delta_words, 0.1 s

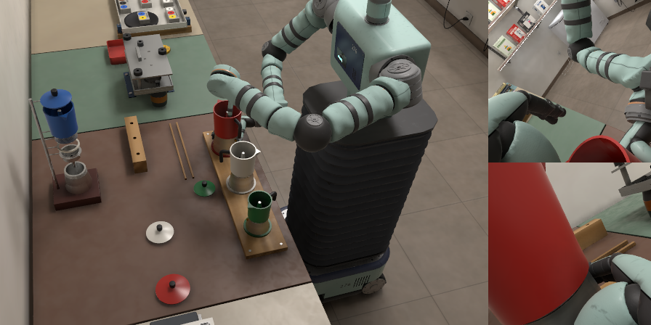R -8 1125 1236, -39 29 -88, -92 0 40, 77, tips 14 -4 105, 19 85 105, 5 85 106. L 5 967 1238, 2 99 17, -10 17 -98, 81, tips 13 19 99, 17 -96 101, 3 -97 101. Base. Camera 1177, 3 70 71, 100 -4 0

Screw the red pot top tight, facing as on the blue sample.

R down 3 near 1 tipaway 0 close 15t495538499i498478503m499485500 L left 10 down 5 near 2 tipnear 6 cw 5 tipleft 1t500500500i500497498m500500500 B500500500
